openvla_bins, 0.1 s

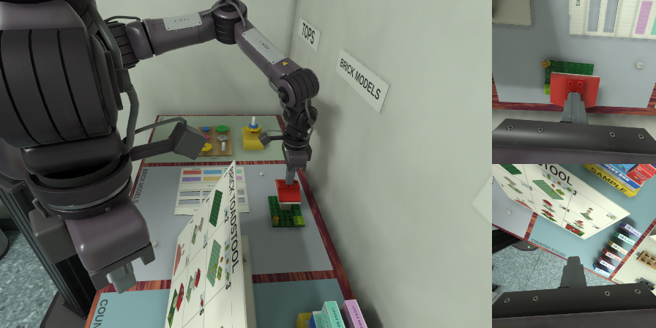R -130 120 303, -4 81 59, 62 48 -62, 0. L 126 46 834, -4 80 59, -5 -59 80, 0. Base. Camera 642, 4 -80 -59

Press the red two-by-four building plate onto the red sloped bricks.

128 128 128 128 128 128 2 128 129 129 128 128 128 2 128 128 128
